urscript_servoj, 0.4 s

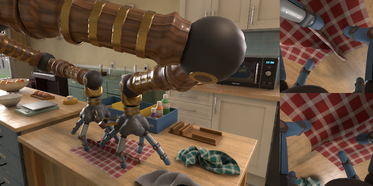R joints 69 80 -119 128 63 -74 55, 475 -294 18, 0 0 -100, 98 17 0, 99, tips 0 -60 179, 146 0 157, 0 59 179, -146 0 158. L joints 18 68 -105 111 64 -85 107, 476 -84 18, 1 0 -100, -98 -17 -1, 107, tips 0 65 178, 140 0 163, 0 -62 178, -144 0 159. Torso joints 413. Base. Camera -69 -758 437, 77 60 -23, 62 -79 0
servoj([1.1978, 1.3944, -2.0768, 2.2293, 1.1000, -1.2943, 0.9684]) # right
rq_move(126) # right
set_thumb([0.000, -0.060, 0.179]) # right
set_index([0.146, 0.000, 0.157]) # right
set_middle([0.000, 0.059, 0.179]) # right
set_ring([-0.146, 0.000, 0.158]) # right
servoj([0.3119, 1.1923, -1.8273, 1.9389, 1.1129, -1.4816, 1.8706]) # left
rq_move(115) # left
set_thumb([0.000, 0.065, 0.178]) # left
set_index([0.140, 0.000, 0.163]) # left
set_middle([0.000, -0.062, 0.178]) # left
set_ring([-0.144, 0.000, 0.159]) # left
set_torso([0.413])
set_base([0.000, 0.000, 0.0000])

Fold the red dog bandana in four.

servoj([1.1967, 1.3924, -2.0790, 2.2269, 1.0997, -1.2941, 0.9680]) # right
rq_move(101) # right
set_thumb([0.000, -0.072, 0.179]) # right
set_index([0.146, 0.000, 0.158]) # right
set_middle([0.000, 0.072, 0.179]) # right
set_ring([-0.145, 0.000, 0.158]) # right
servoj([0.3122, 1.1897, -1.8278, 1.9332, 1.1172, -1.4788, 1.8648]) # left
set_thumb([0.000, 0.064, 0.179]) # left
set_index([0.144, 0.000, 0.159]) # left
set_middle([0.000, -0.062, 0.179]) # left
set_base([0.000, 0.000, 0.0002])
